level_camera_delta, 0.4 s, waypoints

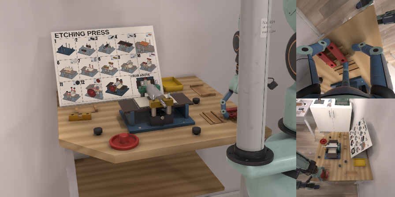R 306 464 1011, 0 100 0, -71 0 -70, 67, tips 0 -52 146, 22 13 143, -41 24 147. Base. Camera 482, -1 36 93, 100 2 0

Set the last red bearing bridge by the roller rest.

R500501500500500500507t500495500i504503500m496503500 B500500500
